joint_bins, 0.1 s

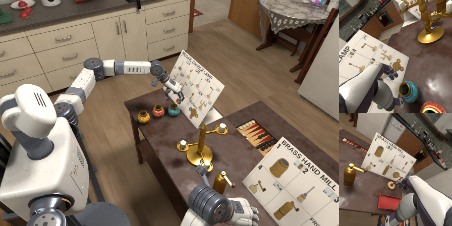R joints 78 49 -44 98 61 -99 34, 600 -291 311, 0 0 -100, 100 0 0, 96, tips 15 -12 123, 21 106 124, 4 106 125, -13 107 122, -28 104 102. L joints 89 72 -92 80 105 -52 -25, 596 456 124, 0 0 -100, -89 46 0, 56, tips 15 -11 124, 23 -82 126, 7 -82 125, -10 -40 66, -21 -39 59. Torso joints 584. Base. Camera 360 -503 1044, 15 68 -72, 98 -21 0

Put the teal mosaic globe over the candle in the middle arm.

128 128 128 128 128 128 128 255 128 128 128 128 128 128 128 128 128 128 128 128 128 128 128 124 127 128 127 129 132 126 149 128 128 128 128 128 128 128 128 128 128 128 128 128 128 128 128 128 128 128
